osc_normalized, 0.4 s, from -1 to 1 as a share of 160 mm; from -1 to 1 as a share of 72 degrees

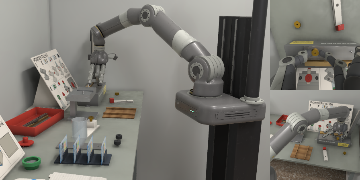R 361 -644 96, 1 0 -100, 42 91 0, 23, tips 0 -24 176, 30 124 157, 0 22 178, -30 124 157. Base. Camera 819 1273 493, -32 -92 -22, -94 33 2

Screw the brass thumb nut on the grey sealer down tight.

[0.000, 0.000, 0.000, 0.001, 0.000, -0.008, 0.96, 0.000, 0.170, -0.084, 0.000, -0.069, 0.060, 0.000, -0.245, -0.141, 0.000, -0.070, 0.053, 0.000, 0.000, 0.000]
